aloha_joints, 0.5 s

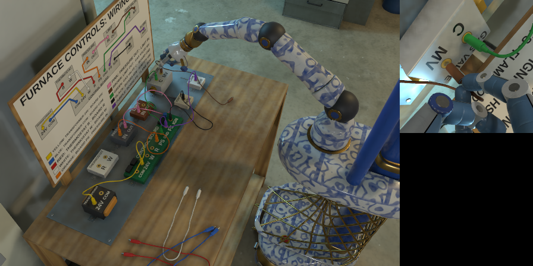R joints 13 57 -1 61 47 32 -64, 810 -84 947, 65 23 -73, 70 19 69, 12, tips 0 29 102, 8 -1 142, -6 -1 141. Torso joints 538. Base. Camera 132 1041 2071, 26 -58 -77, -91 -41 1
[0.229, 0.994, -0.018, 1.069, 0.824, 0.564, -1.114, 0.09, 0.000, 0.029, 0.102, 0.008, -0.001, 0.142, -0.006, -0.001, 0.141, 0.538, 0.000, 0.000, 0.000]

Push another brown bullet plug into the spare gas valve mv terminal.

[0.227, 1.024, -0.025, 1.024, 0.816, 0.577, -1.097, 0.09, 0.000, 0.029, 0.102, -0.007, -0.001, 0.134, 0.008, -0.002, 0.132, 0.538, 0.000, 0.000, 0.000]
